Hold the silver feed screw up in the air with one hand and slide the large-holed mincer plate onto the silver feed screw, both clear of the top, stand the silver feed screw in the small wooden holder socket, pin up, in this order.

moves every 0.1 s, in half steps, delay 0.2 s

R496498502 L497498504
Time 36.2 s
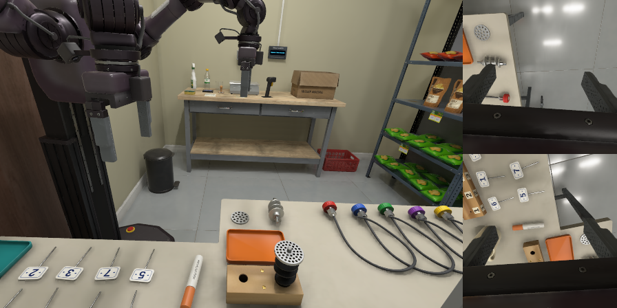C525 R456545343500600500513500599110e385454327 L513532428500600500513500599110e461455485

hold
R500498500502500499500
R502498495503502496500
R503498489506502495500
R505498484510502493500 L496500502
R508500480511502490500
R509502478512502489500
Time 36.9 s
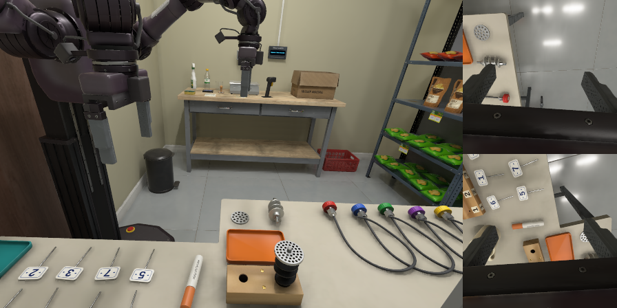C525 R456545342502600503514497599110e383456326 L513532429500600500513500599110e461455485

R512506476516500487500e481546476
R515510477517500485500e479556472
R516518478519498484500e483560475
R518524482520496483500e488566477
R523530488520494483500e494574476
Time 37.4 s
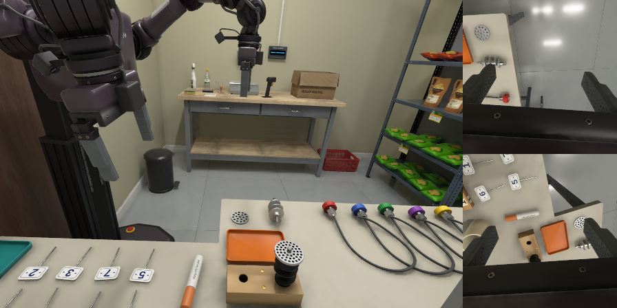C525 R460547335513598517514481597110e376467320 L513532428500600500513500599110e461455485

R529536499520490483500e506578477
R534542509520486483500e519582479
R540546520518482482500e530582484
R548548532515478481500e543584487
R554546544515474481500e554582491
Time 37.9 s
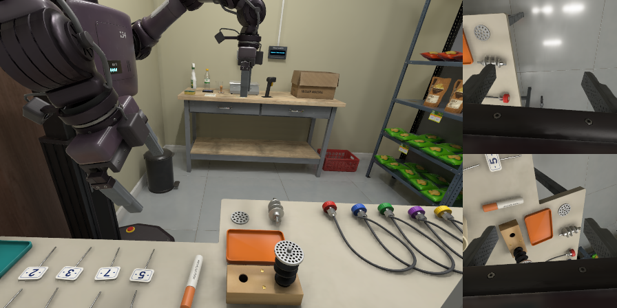C525 R468556332526588539501460592110e375486314 L513532428500600500513500599110e461455485

R558544556511472481500e562572498
R561542563506468481500e573556503
R564534568504464482500e586544510
R565526570500464482500e590532514
R561524570493462481500e593522520
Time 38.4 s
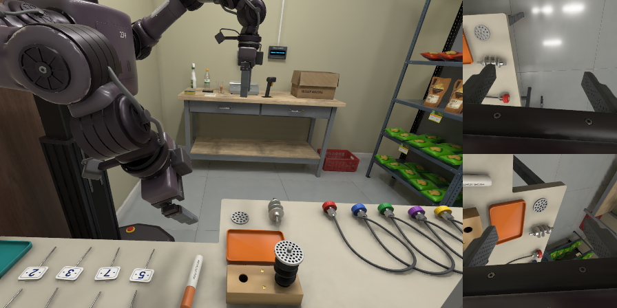C525 R484570345528578557470451582110e390506313 L513532428500600500513500599110e461455485

R558516565488462481500e593510524
R557508558486462482500e592492529
R555502550484462481500e584482533
R550494540479464481500e580476533
R547490530477468482500e569470534
